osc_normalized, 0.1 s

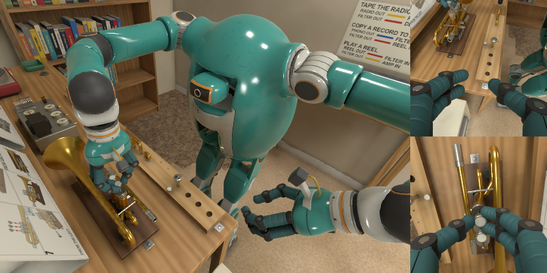R 483 36 974, 0 -1 -100, 100 -6 0, 6, tips 0 -13 144, 12 11 146, -12 10 146. L 333 313 1017, 12 -76 -64, -99 -17 1, 28, tips 0 21 146, 12 -21 147, -12 -26 147. Base. Camera 599 397 1397, -58 -51 -63, -69 72 6

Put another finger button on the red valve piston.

[-0.003, 0.004, 0.028, 0.002, -0.005, 0.093, 1.00, 0.000, 0.000, 0.000, 0.000, 0.000, 0.000, 0.000, 0.000, 0.000, 0.000, 0.000, 0.000, 0.000, 0.000, 0.000, 0.56, 0.000, 0.000, 0.000, 0.000, 0.000, 0.000, 0.000, 0.000, 0.000, 0.000, 0.000, 0.000]
